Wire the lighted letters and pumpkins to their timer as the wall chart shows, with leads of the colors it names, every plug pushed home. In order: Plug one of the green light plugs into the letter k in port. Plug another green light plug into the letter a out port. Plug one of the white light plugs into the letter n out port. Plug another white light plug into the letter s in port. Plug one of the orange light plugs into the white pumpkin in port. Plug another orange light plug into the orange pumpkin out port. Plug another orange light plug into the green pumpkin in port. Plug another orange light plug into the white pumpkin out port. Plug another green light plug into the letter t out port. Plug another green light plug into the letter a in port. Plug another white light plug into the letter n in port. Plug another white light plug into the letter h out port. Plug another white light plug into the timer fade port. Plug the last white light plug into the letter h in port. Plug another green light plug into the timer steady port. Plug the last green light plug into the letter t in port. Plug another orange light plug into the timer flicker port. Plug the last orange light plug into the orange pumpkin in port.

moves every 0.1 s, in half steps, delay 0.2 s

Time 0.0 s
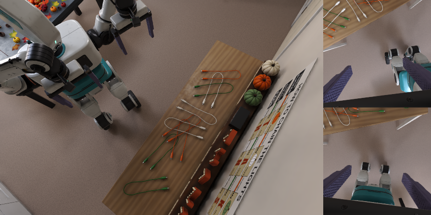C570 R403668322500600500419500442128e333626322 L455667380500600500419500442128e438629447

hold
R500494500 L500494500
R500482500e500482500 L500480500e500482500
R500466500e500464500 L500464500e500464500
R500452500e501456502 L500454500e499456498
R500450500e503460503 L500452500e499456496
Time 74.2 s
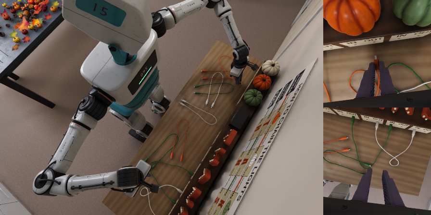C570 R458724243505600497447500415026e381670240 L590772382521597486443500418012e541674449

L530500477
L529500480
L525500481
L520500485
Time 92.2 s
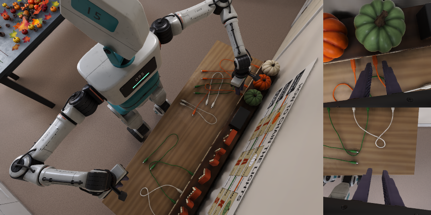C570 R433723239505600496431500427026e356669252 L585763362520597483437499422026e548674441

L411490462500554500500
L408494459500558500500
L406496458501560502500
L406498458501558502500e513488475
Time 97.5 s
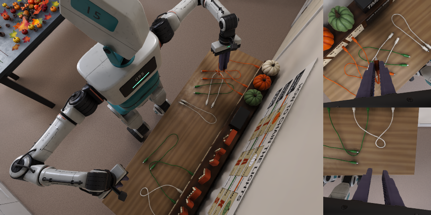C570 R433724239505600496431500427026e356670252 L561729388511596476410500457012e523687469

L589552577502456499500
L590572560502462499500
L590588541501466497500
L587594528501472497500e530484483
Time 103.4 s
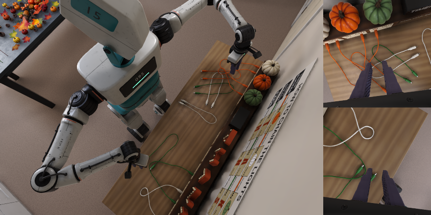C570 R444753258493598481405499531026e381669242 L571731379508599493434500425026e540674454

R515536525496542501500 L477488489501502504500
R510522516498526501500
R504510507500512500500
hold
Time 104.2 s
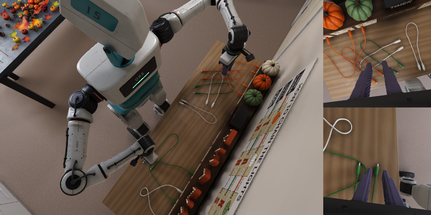C570 R448765265481597482429500571026e401674240 L560724374504600496431500427026e543670450

R497542499
R498550501
R500544500
R502530499
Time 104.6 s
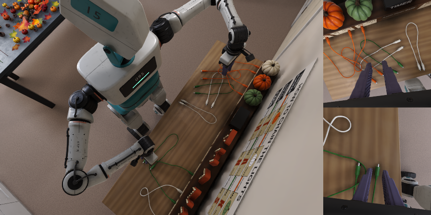C570 R448771265482597482429500571026e401677240 L560724374504600496431500427026e543670450

R500514500
hold
hold
R500500500500500500474
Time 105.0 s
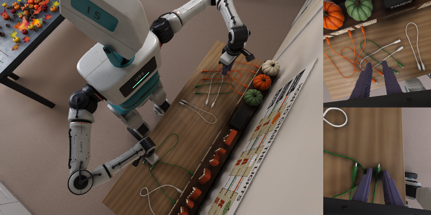C570 R448777265482597481429500571026e403681240 L560724374504600496431500427026e543670450

hold
hold
hold
hold
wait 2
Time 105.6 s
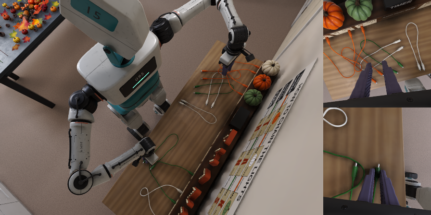C570 R448777265482597481429500571012e403681240 L560724374504600496431500427026e543670450

hold
R500482500
R503460501
R511430507500494500500
R522402514500488500500
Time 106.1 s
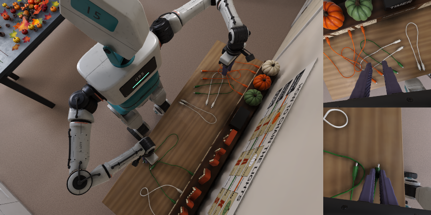C570 R448775265482597481429501570012e403680240 L560724374504600496431500427026e543670450

R530386521501482502500
R536382526501480502500
R538382525501480502500
R540382525500478500500e533436516
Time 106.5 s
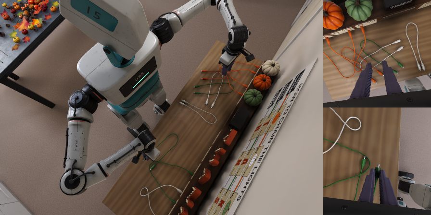C570 R455750269485597480421501561012e405669241 L560724374504600496431500427026e543670450

R541382526500478500500e534434520
R541380526501478502500e530422528
R538380525501480502500e525406538 Le497492499
R538380525500480500500e518400547
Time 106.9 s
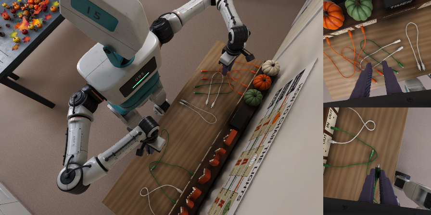C570 R463724275489597477412501547012e411654245 L560724374504600496431500427026e543670449

R539382527500478500500e512404553 L500498500
R541382526500478500500e509412558
R540382525500480500500e509424558
R537388523500480500500e506430561
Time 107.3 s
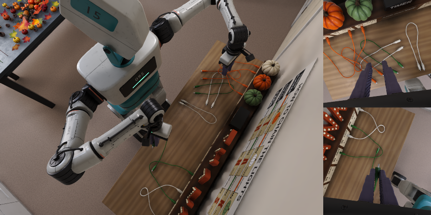C570 R471700280491597476406500534012e414637253 L560724374504600496431500427026e543669450

R532408521499482498500e509450552
R525432517497486499500e518480528
R523478511498488501500
R522526509500488500500
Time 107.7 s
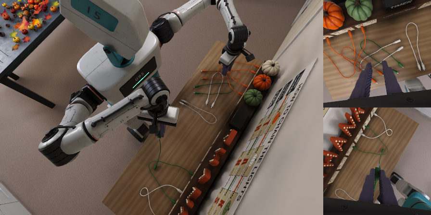C570 R479676285496597474402501520012e417622266 L560724374504600496431500427026e543669450

R519566506500488500500
R517594507500488500500
R517614507502488499500
R520624508501486497500e529540480
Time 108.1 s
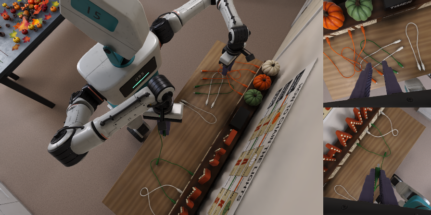C570 R483688287497596474401500511012e422627264 L560724374504600496431500427026e543669450

R520626510501486497500e533540485
R521624512500484500500
R527622516500478500500
R532616525501468497500
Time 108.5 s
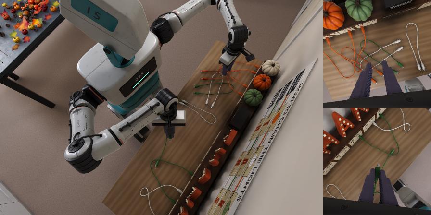C570 R487713289500597474400500501012e427633261 L560724374504600496431500427026e543669450

R539600540501456497500
R546580550499446498500e555540519
R557556557500438500500e551530525
R563538557502434499500e542528526
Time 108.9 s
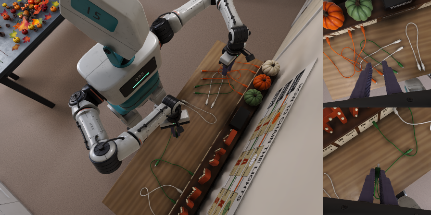C570 R496739297508596475405500468012e442647262 L560724374504600496431500427026e543669450

R574542543501438497500
R585556526499444498500
R590570503499456498500
R588578487499470498500
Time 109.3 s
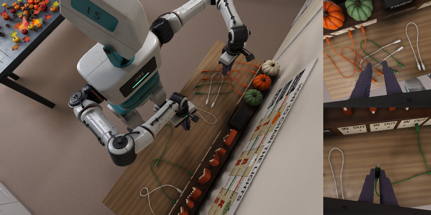C570 R512749306518597482430500429012e452656267 L560724374504600496431500427026e543669450

R578576476501482497500
R566570471501488497500e523556518
R546554474
R529534480
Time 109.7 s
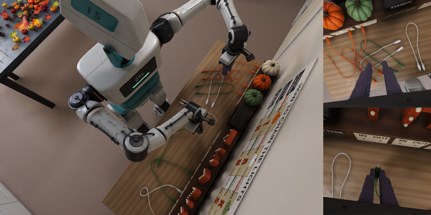C570 R529766302521597486443500418012e459670271 L560724374504600496431500427026e543669450

R515516489
hold
R499500498
hold
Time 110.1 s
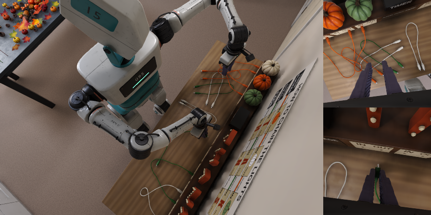C570 R533771299522596486443501418012e460674273 L560724374504600496431500427026e543669450

hold
hold
hold
hold
